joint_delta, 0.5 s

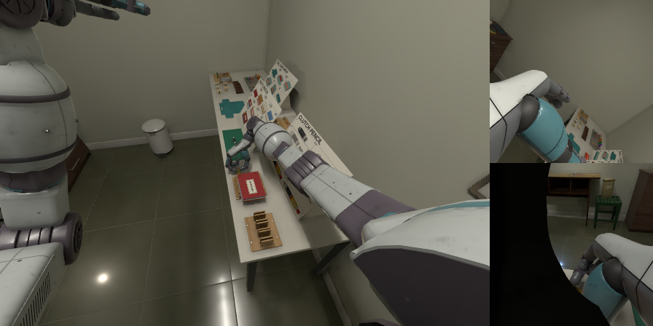R joints 57 19 -29 35 77 -97 -65, 708 -238 24, -50 12 -86, 27 96 -2, 4, tips 24 39 133, 27 72 135, 9 54 85. L joints 63 13 -18 118 26 -89 98, 716 18 691, 47 -83 -30, -86 -51 4, 119, tips 21 14 152, 30 -130 154, 6 -130 154. Torso joints 567. Base. Head -22 46. Camera 103 -30 749, 64 -26 -72, -38 -93 0

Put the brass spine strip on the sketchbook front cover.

R490513510548504496539496t500503499i500497499m500500500 L501500500501500499500500 B500500500 E500500
